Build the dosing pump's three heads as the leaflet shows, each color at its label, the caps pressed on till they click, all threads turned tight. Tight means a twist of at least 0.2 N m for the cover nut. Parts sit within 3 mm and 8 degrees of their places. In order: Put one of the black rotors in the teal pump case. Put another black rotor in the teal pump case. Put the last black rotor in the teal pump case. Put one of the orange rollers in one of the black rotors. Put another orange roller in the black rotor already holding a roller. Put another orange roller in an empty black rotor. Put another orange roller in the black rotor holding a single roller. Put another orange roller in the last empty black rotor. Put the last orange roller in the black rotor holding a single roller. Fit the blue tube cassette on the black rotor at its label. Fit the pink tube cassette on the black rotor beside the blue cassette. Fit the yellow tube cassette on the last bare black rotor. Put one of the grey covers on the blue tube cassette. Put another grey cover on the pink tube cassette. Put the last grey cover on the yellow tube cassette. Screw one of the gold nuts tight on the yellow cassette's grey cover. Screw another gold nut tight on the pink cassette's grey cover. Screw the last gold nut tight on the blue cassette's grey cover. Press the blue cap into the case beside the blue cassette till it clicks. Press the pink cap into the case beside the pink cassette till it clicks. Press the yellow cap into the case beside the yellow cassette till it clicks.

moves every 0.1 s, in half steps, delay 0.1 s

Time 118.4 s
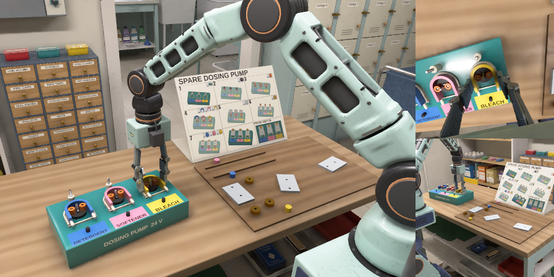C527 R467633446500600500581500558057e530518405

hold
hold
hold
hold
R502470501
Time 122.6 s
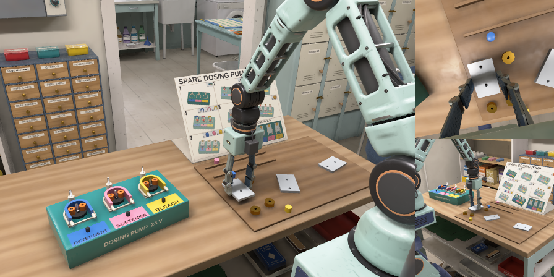C527 R528640460499600500587500550057e559502410

R432408477499498497500
R406430466498496499500
R387458460
R380476455500498500500
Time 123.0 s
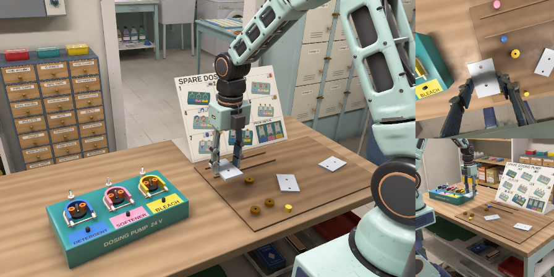C527 R511622455500600500586500551057e555499401

R376486454500496500500
R376488456
R377488456499496502500
R377488456499496502500
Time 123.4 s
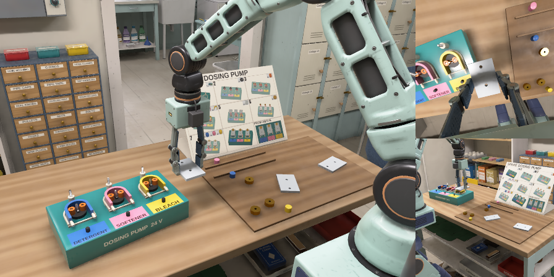C527 R485619445501600500585499553057e543504399

R379488457499496502500
R378488455
R378488455501496503500
R377488456
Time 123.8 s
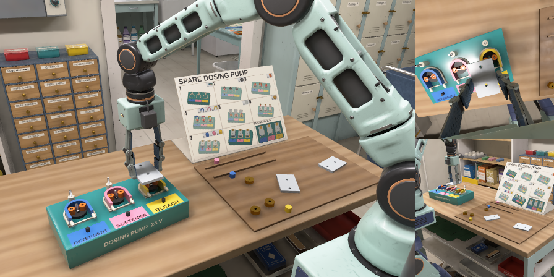C527 R458616435501600500583500555057e528514398

R379492459501496503500
R384500461
R398514465499498502500
R415530471499498502500
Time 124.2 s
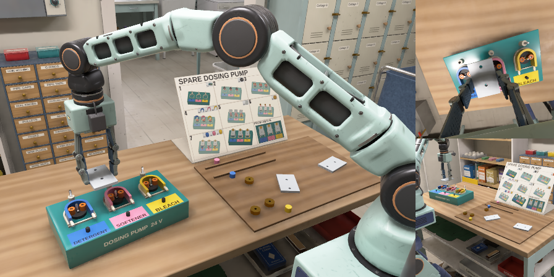C527 R433615425501600500582499557057e512535395

R444540483
R473540493501498503500
R492524499
hold
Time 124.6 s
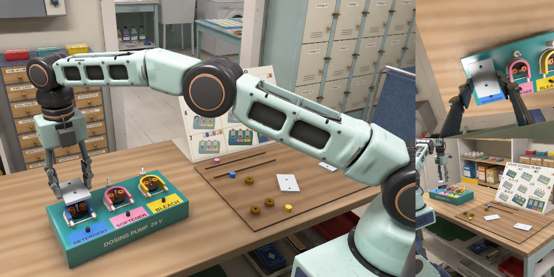C527 R423623422500600500581500559057e506548394

hold
R500500500
hold
R501502498
R501504498
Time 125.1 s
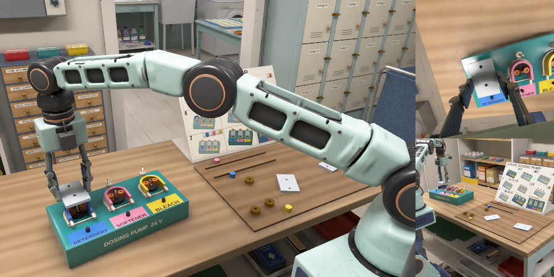C527 R423623422500600500581500559057e506547394

R501506498
R500510500
R500512500
R500514500
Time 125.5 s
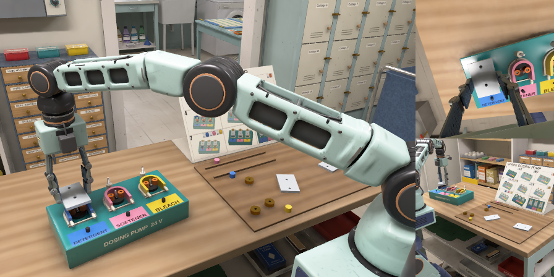C527 R423625422500600500581500559057e506547394

R500514500
R500514500
R500512500
R500510500
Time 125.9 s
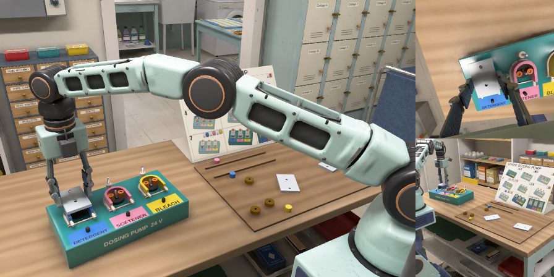C527 R423628421500600500581500559057e506548394

R500506500
hold
hold
R500500500500500500513
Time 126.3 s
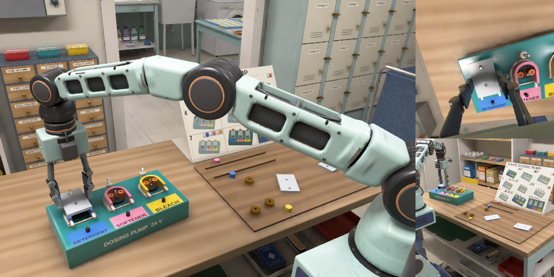C527 R423629421500600500581500559057e506548394

hold
hold
hold
hold
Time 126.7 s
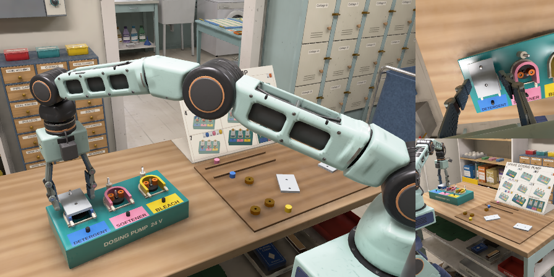C527 R423629422500600500581500559070e506548394

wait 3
R502470501500502500500
R511442504500502500506
R539434515500504500500
R571444526498508499500
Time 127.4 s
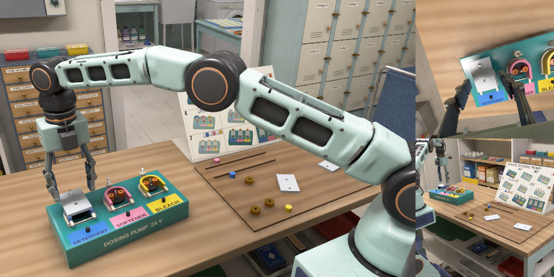C527 R426620423500600501582500557076e509539394

R596462535498510499500
R617486542501512498500
R626506547501512498500
R629512548499514497500
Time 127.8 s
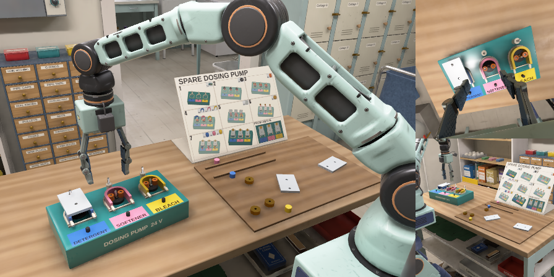C527 R450616432499600501587500550076e526516397

R628514545499516497500
R628514545499516497500
R628514545501516498500
R629514548501516498500
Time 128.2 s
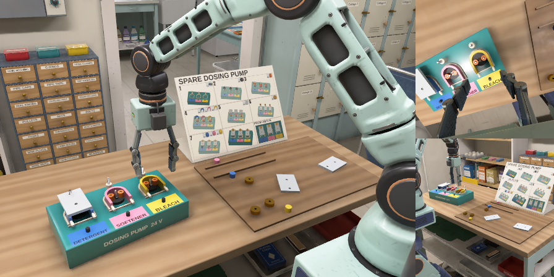C527 R478619443499600501592500539076e541505398

R626514545499516497500
R628514547499516497500
R626514547501516498500
R628514547501518498500
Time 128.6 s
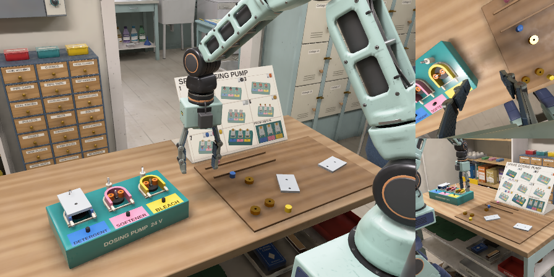C527 R506622453500600500596500528076e553499400

R628514547498518499500
R626514547498516499500
R626514547501516498500
R628514547501516498500
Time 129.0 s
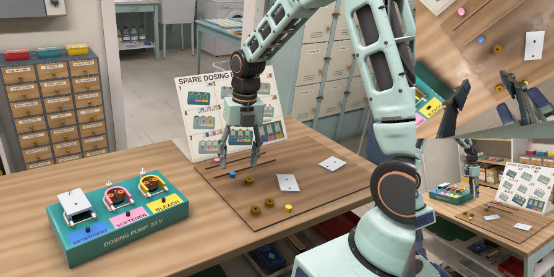C527 R534625463500600500599501515076e563497404

R624516546501514498500
R626522547501514498500
R612534542501512498500
R590550533500512500500
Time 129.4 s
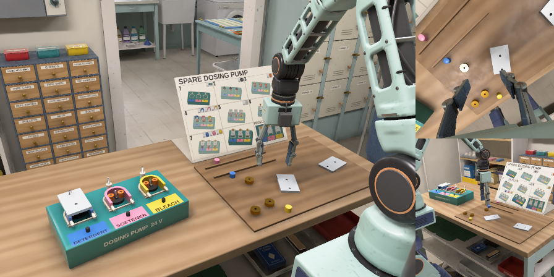C527 R560630473500600500600500505076e571499411

R560556522501510498500
R530550512501506498500
R509534503
hold
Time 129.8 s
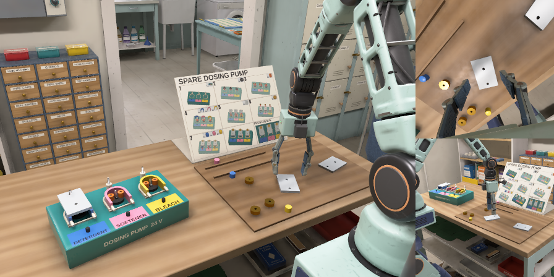C527 R569641476500600499600500500076e573504419

hold
hold
R500504500500502500500
R499520502
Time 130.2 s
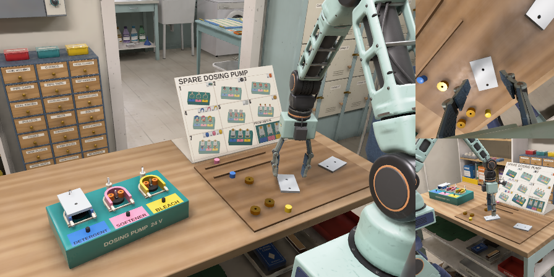C527 R569641476500600500600500499076e573504419

R499536502
R499538502
R500528500
R500514500
